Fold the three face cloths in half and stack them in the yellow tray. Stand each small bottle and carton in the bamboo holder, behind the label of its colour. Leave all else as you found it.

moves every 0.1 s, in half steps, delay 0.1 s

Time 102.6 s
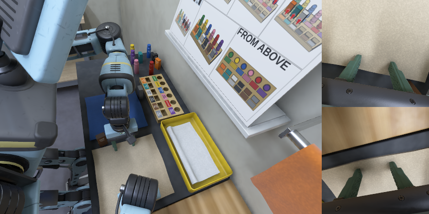C550 R493662281495599513406500466060e475599201 L477661329505599487406501467060e457591410

R499506502 L501506498
R500506500
hold
hold
L501506498
hold
hold
R500506500500500500494 L501506498499500502494
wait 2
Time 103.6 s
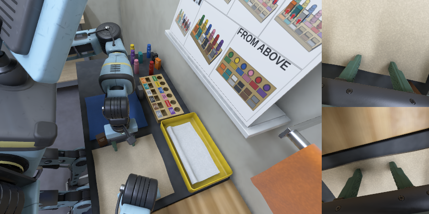C550 R493662282495599512406500466059e475599201 L477661329505599488406501467056e457591409

L498504499
R500504500500500500493 L498506499500500500493
hold
R500506500501500498493 L500506500499500502493
hold
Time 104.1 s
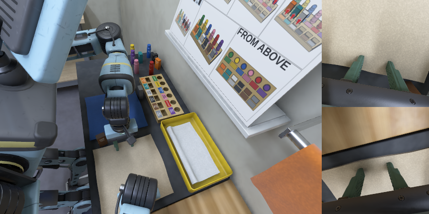C550 R493662282495599512406500466049e475599201 L477661329505599488406501466048e457591409

R502504501502500501493 L500506500500500500493
hold
R503506499500500500493 L498506499499500502493
hold
R500504500500500500493 L500506500499500502494
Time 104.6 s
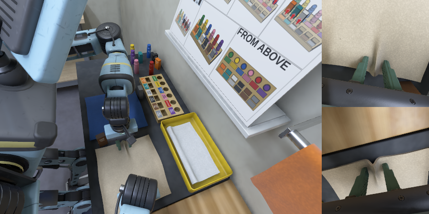C550 R493662282495599513406500466031e475599201 L477661328505599487406501466030e457591409

hold
R503506499500500500493 L500506500500500500493
hold
R501504498500500500493 L498506499500500500493
hold
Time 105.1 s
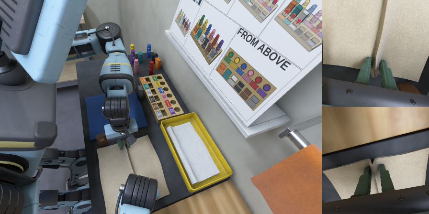C550 R493662282495599513406500466019e475599201 L477661328506599487406501466019e457591410

R500506500500500500495 L498506499499500502495
hold
L500508500
hold
L500506500
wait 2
R501504498
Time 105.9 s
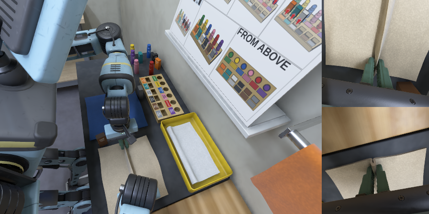C550 R493662282495599513406500466007e475599201 L477661328505599487406500466009e457591410

hold
R500506500
hold
hold
hold
hold
hold
hold
hold
hold
hold
hold
hold
hold
R501504498
hold
R500506500
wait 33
R501502498
R501500498 L500502500
R500496500 L500498500
R500490500 L500492500502500501500
R500484500 L498486499502500501495
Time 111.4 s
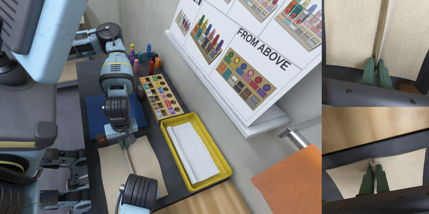C550 R493662282495599513406500466007e475599201 L477661328505599487406500466008e457591410

R500482500 L498482499
R500480500 L499478502
R500478500 L501476503
R500474500501500498500 L500474500
R501472498 L498474499
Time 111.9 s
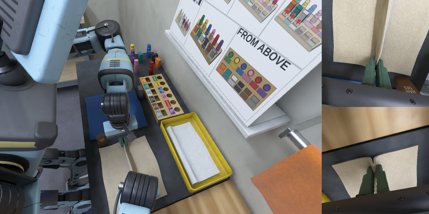C550 R493657282495599513406500466007e474598201 L477656329505599487406500466005e457588410

R501470498 L500470500501500498500
R502468501501500498500 L500468500
R502464501 L500466500501500498500
R500464500499500497500 L502464501502500497500
R500464500 L502462501
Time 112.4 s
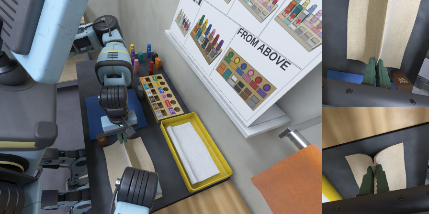C550 R493648282497599514406502466007e474596200 L476647328506599488406501466005e456584410

R498464499501500498500 L500464500501500498500
R500464500502500497500 L503464499502500497500
R502464501 L503464499500500496500
R508466503502500494500 L508466503502502494500
R516468505503500492500e501484503 L515468507504500491500e491472499
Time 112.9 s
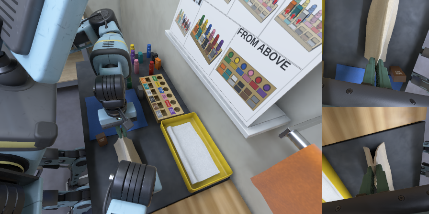C550 R493638282499599515406504466007e473594200 L477637328509599489406504466005e454578410

R524470511503500488500 L525470509505500489500e491470496
R532472513505500484500 L533472512505500484500
R540476516507500481500 L541474514507500481500
R544476516509500479500 L544474516507500478500
R546476518507500478500 L546476518508500477500
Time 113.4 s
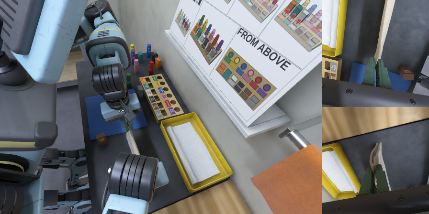C550 R501630285512597519407518467007e474591201 L484629331521598493407517467005e452571409

R546478518507500478500 L547476519508500477500
R547480519510500478500 L549478517507500478500
R547482519509500479500 L549480517507500478500
R547486519507500478500e504490505 L549486517509500479500
R547490519507500481500e504492505 L547490519507500481500
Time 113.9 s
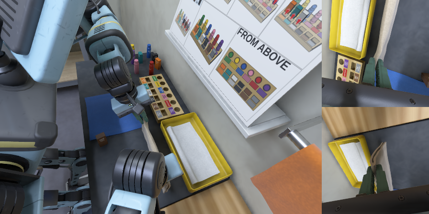C550 R514624290531591526413538469007e476590203 L497622336540592500413538469005e450567409

R549494517507500481500 L547496519507502481500
R549500517506500483500 L550500518506502480500
R550502518506500483500 L550502518505500482500
R549502520506500483500 L549502520506500483500e500498496
R549502520506500483500 L549502520506500483500
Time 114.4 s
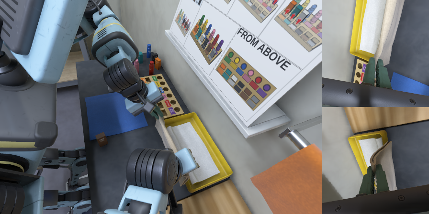C550 R527623295546583531421555472007e478590205 L511621341555583505421555472005e450567409

R549502520506500483500 L550500518506500483500
R549502517506500483500 L549504517506500483500
R546502518505500484500 L547504516505500484500
R541504517505500489500 L541506514503500488500
R538506515503500492500 L538508515503500492500
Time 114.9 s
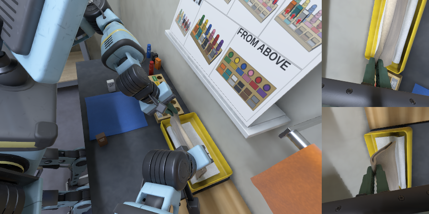C550 R541624300558573536431567475007e482592208 L524622346567573510430567476005e451569408

R536510511e514498516 L535508513502500494500
R533510512502500497500e512496515 L534508510
R530510512 L531512511
R531512511 L531512511
R531510511 L531510511
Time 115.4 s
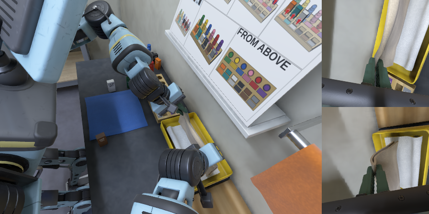C550 R550626303561570537434571476007e486592213 L534625349570570511433570476005e453573407

R530510512 L530512512
R530512512 L531512511
R531512511 L531510511
R530512510 L530510510
R527510510 L528510511
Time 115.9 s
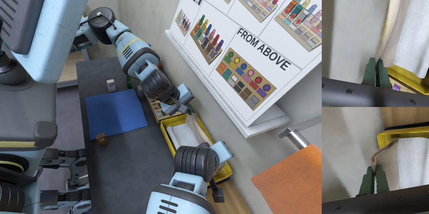C550 R559629306561570537434571476007e490593218 L542628353570570511433570476005e455577406

R522508510 L525510509
R519506507 L519508507
R514504504 L512504503
R509504501 L508502503
hold
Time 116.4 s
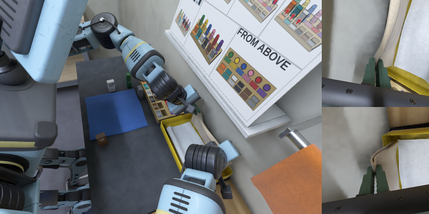C550 R565632309561570537434571476007e492594222 L548630355570570511433570476005e457580404

L502500501
hold
R500498500
hold
hold
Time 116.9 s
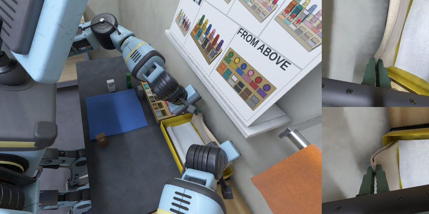C550 R565632309561570537434571476007e493594222 L549631355570570511433570476005e457581404

hold
hold
hold
hold
R500502500 L500502500
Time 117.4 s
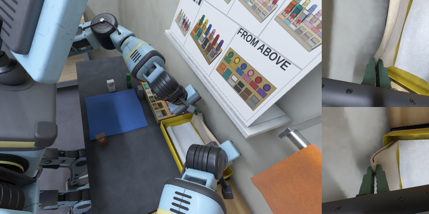C550 R565632309561570537434571476007e493594222 L549631355570570511433570476005e457581404

R498506499 L497504501
R497510498500502500500 L496506500
R495512497 L494508501499502497500
R492512497 L493510500
R491510496 L489510498
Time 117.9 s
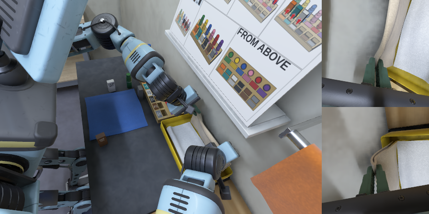C550 R565634308562570536433571477007e492595221 L548632355571570510433571477005e457581405

R489508495e496496495 L489508495e498492499
R489508495 L489508495
R486508496499500502500 L486506496
R486510496 L485510497499500502500
R486512496499500502500 L486512496
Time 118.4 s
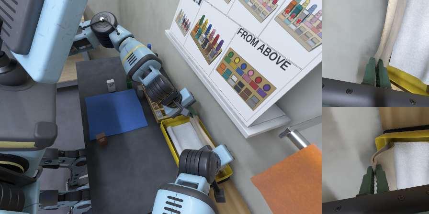C550 R562636307561570536433570476007e491595219 L545634354571570510434571477005e456580406

R484514495498500503500 L485514493500500504500
R485516493500500504500 L484516495500498504500
R485516493500500504500 L484516495500500504500
R484516495498500503500 L484516495500500504500
R484516495498500503500 L484516495498500503500
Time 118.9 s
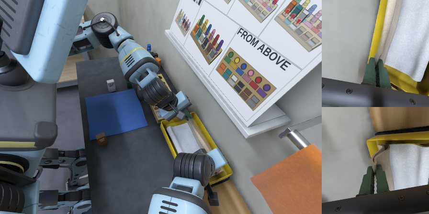C550 R558640306559572536431568476007e490596217 L541638352569572509431568476005e456581407

R484518495500500504500 L484516495498500503500
R484518495500500504500 L484516495500500504500
R484516495497500505500 L484516495500500504500
R484516495497500505500 L484516495497500505500
R484516495497500508500 L484518495497500508500
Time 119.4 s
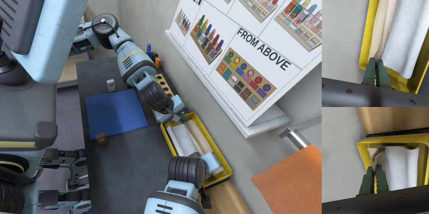C550 R553645304556575534428565475007e489597216 L537643351566575509429565475005e456582407

R484518495497500512500 L485518493496500509500
R484520495496500514500 L485518493496500514500
R484520495496500514500 L484518495495500516500
R484518495494500513500 L484518495495500516500
R484518495494500513500 L484518495496500514500
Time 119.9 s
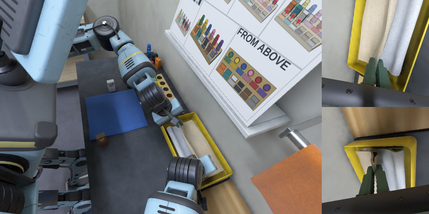C550 R549650303548582532422556473007e489598216 L532648349557582505422556473005e457585408

R486518496496500514500 L484518495494500513500
R487518494496500514500e505494508 L484518495494500513500
R486514496495500511500 L486514496495500511500
R486510496497500508500 L486510496497500508500
R489508495498500506500 L491508496498500506500
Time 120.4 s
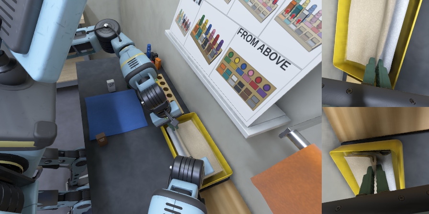C550 R545654301538588528416545470007e490597217 L528652348547588501416546471005e457587408

R493504496498500503500 L495504497500500504500
L497502498
R500502500499500502500 L497502501499500502500
hold
R500500500 L500500500
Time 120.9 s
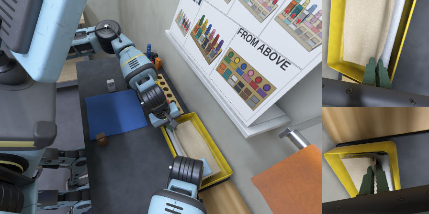C550 R543655301535590526414542470007e490597217 L527653348544590501415543470005e457588408

R500500500500500500513 L500500500500500500515
hold
hold
hold
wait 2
R500498500 L500498500
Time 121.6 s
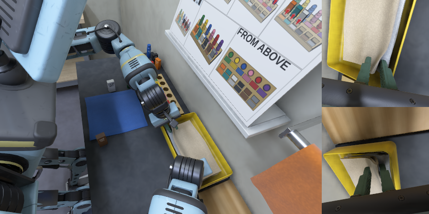C550 R543655301535590526414542470020e490597217 L527654348544590501415542470020e457588408

R498496499 L498496499
R497492498 L496492500
R495488497 L493488500
R493484496 L493484500
R493480493 L491480499
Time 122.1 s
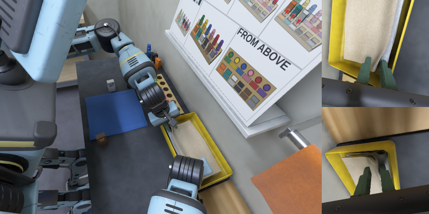C550 R542653300535590526414542470020e490597217 L525651347544590501415542470020e457587409

R491474492 L488474500
R487466491 L484468499
R483462489 L481462500
R483456486 L478456500
R483456486 L478456500
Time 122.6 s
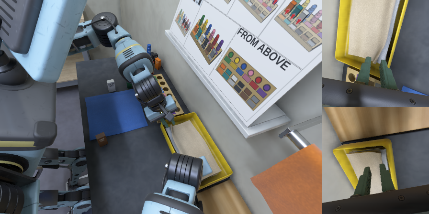C550 R539645297535590526414542470020e487595214 L521643347545590500415543470020e455582411

R489472491 L486470500
hold
R500500500
hold
R499498502
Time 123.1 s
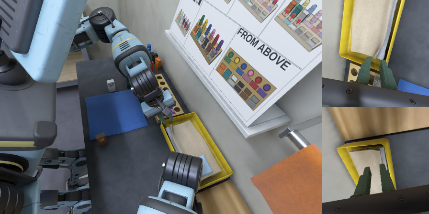C550 R537640296535590526414542470020e485593212 L519638347544590500415542470020e454579412

R493496503 L492498502
R486494507501500503500 L485494505501498503500
R472488513498500506500 L474488507498498506500
R459484519497498508500e505480510 L463486509496500509500e485482519
R450480522496500509500 L454484513496500509500e482482524
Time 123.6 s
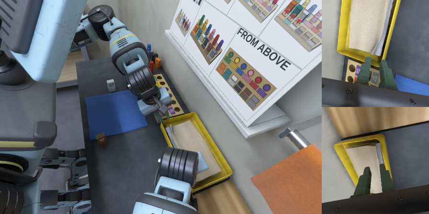C550 R532638298532591526413539470020e486592212 L514636348542591500413540469020e452578414

R445478526496500509505 L448482514498500511504
R444480528496498509500 L447482516497500512500
R443482530497500512505 L447484520495498511505
R443486537497500512500 L446490529495498511500
R444494543496500509505 L446494536497500512506
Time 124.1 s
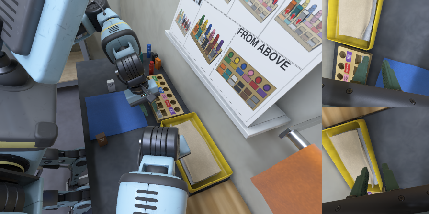C550 R517632306523594523410530468030e488587217 L500631353533594497410530467029e447574422

R444500547496500509500e523480546 L445498545497500512500
R444500550498500511505e522478550 L444500550496500509505
R445500552498500511500e523482553 L444502550496500509500
R443502551496498509506e522482555 L444502550498500511505
R444502550496498509500 L444502550498500511500
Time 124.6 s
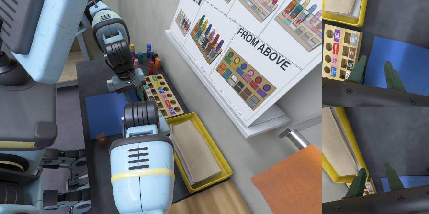C550 R502632319514597520408520467045e495582230 L485631366524597494408520467045e437574437

R443502551496500509505 L443502551495500511506
R445502552496500509500 L443502551495500511500e444506547
R445502552497500512505 L443502551496500509505e440506545
R443502551497500512500 L444500550498500511500
R443502551496500509504 L444500550498500511504
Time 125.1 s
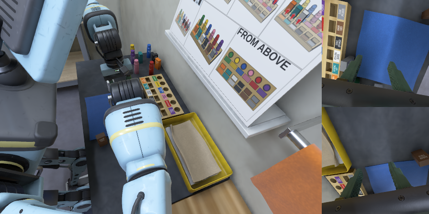C550 R486632334505599517406510467056e500578247 L469632381515598490406511466056e422577451

R443500551497500508500 L444502550496500509500
R444502550499500509500e501490565 L444504550496500509500
R453510543499500509500e499494557 L451510542496500509500
R463518536497500508500 L461518534497500508500
R471532527 L471530527
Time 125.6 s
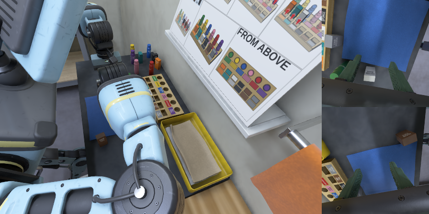C550 R472634347497599514406502467060e501575266 L455633394506599487406501466060e404582461

R482542517 L481540519501500503500
R489546510 L489544510
R494546506 L494546506e491516506
R498544503 L496544502
R499544502 L497542501
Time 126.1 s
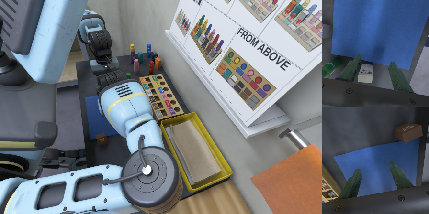C550 R468646351496599513406500467060e502581274 L451645398504599487406500466060e398589464

R500540500 L500540500
R500534500 L500536500
R500524500 L500524500
R500516500e501504503 L500514500
Re499496502 L500506500
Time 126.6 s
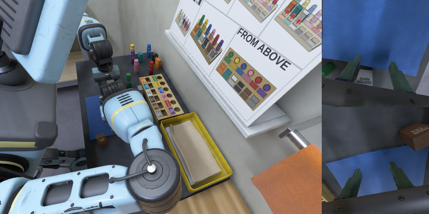C550 R468655351496599513406500467060e503586275 L451654398504599487406500466060e399593464

hold
hold
hold
R500504500 L500504500
R500508500 L500508500
R498512499 L500514500
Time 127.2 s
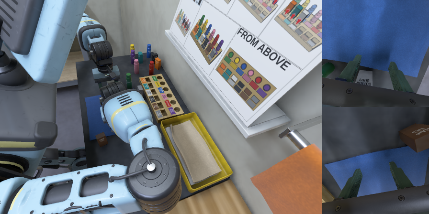C550 R468656351496599514406500467060e503586275 L451655398504599487406500466060e399593464

R498516499499500502500 L502518501498500499500
R498520499 L502520501
R497520501 L499518502
R497514501 L499514502
R498508499 L500510500
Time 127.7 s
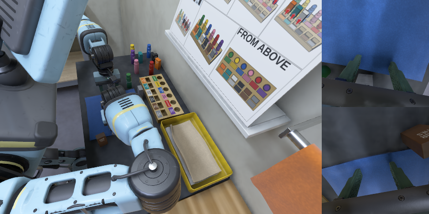C550 R467660351495599513406500467060e503589276 L451660398505599487406500466060e399596464

R500504500
hold
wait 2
R500502500
R500504500 L500502500
R500504500 L500506500
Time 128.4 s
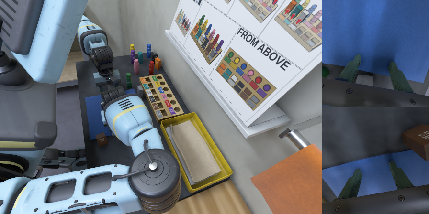C550 R467661351495599513406500467060e504590276 L451661398505599487406500466060e399596464

R500504500 L500506500
R500506500 L501506498
R499506502
R499506502
L500506500
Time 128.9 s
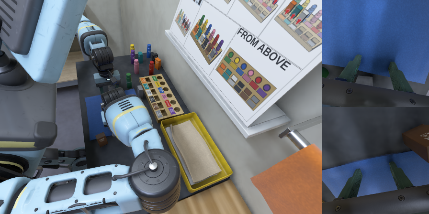C550 R467662351495599513406500467060e504590277 L451661398505599487406500466060e399597464

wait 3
L501504498
R500506500500500500494 L501504498499502502494
hold
hold
R500504500
R500504500500500500493 L498506499498500499493
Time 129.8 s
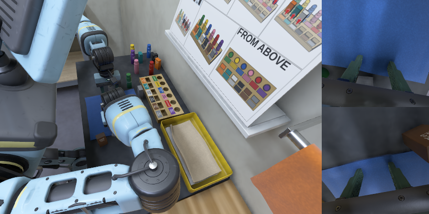C550 R467662351495599513406500467055e504590277 L451661398505599487406500467054e400597464

hold
R500506500 L498504499499500502500
hold
R502506501500500500493 L498506499499500502494
hold
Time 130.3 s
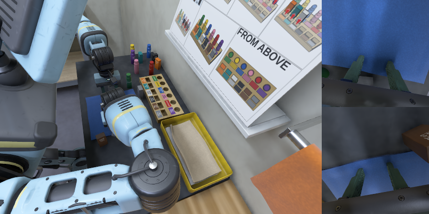C550 R467662351495599513406500467049e504590277 L451661398505599487406501466048e399597464

R500504500
hold
R500506500500500500493 L498506499499500502492
hold
hold
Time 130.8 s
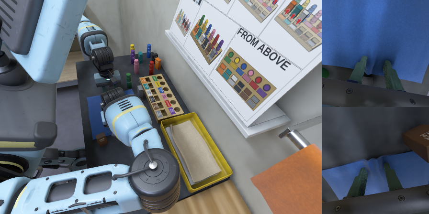C550 R467662351496599513406500466036e504590277 L451662398505599486406500466036e399597464

L497504501
R502506501499500502493 L497506501500500500494
hold
R500504500
hold
R500506500500500500494 L498504499501500503493
hold
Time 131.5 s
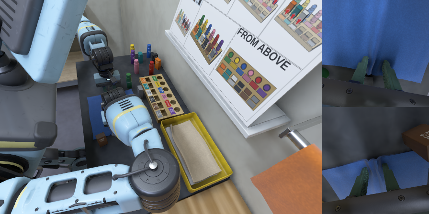C550 R467662351495599513406499467030e504590277 L451662398506599487406501466031e399597464

L500506500
hold
R500506500500500500493 L500506500499500502493
hold
hold
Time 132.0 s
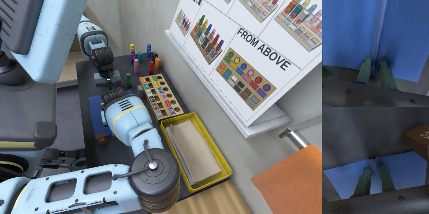C550 R467662351495599513406500467019e504590277 L451662398505599487406500466019e399597464

L500504500500500500500
R500504500500500500492 L500504500500500500493
hold
R500506500 L497506501
hold
R500506500500500500496 L498506499500500500495
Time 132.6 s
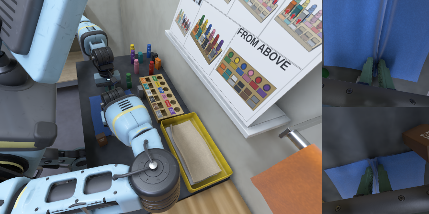C550 R467662351495599513406500467013e504590277 L451661398505599487406500466013e399597464

hold
hold
L499504502499500502500
R500504500499500502495
R500504500499500502495 L500506500
